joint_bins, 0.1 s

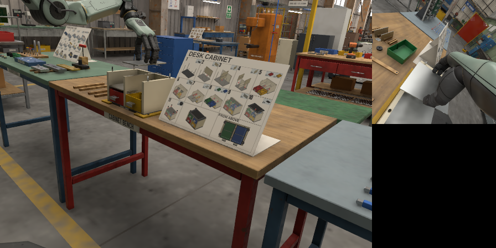R joints -15 34 72 -40 -108 86, 694 26 1072, 1 -2 -100, 11 -99 2, 82, tips 18 5 148, 27 104 150, 5 108 150, -16 100 145. Torso joints 836. Base. Camera 23 -1021 1233, 62 70 -34, 76 -64 6

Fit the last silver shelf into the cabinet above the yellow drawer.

126 124 128 129 131 131 148 128 128 128 128 128 128 128 128 128 128 128 128 128 128 128 128
